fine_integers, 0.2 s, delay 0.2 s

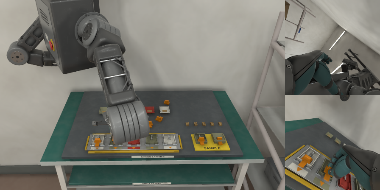R 95 -162 79, 0 0 -100, 49 87 0, 3, tips 15 37 124, 24 54 125, 6 55 125, -10 43 56. L 146 147 518, -40 -20 90, -79 57 -22, 96, tips 15 12 123, 21 -106 124, 4 -106 125, -13 -107 122. Base. Camera -231 -990 873, 42 73 -54, 87 -50 0
9545,-16191,7856,-7996,-30376,-53,283,1495,3670,12424,2358,5435,12526,584,5471,12530,-987,4288,5550,14644,14697,51799,-145,-4789,9688,9600,1505,1199,12309,2108,-10567,12423,399,-10621,12529,-1253,-10690,12154,0,0,0

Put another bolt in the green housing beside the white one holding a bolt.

9468,-16101,6551,-8033,-30507,-327,0,1622,5370,11822,2160,4515,12151,516,4636,12140,-984,4250,5570,14640,14695,51799,-144,-4788,9688,9600,1500,1194,12310,2112,-10562,12425,399,-10616,12531,-1257,-10692,12153,11,-6,0
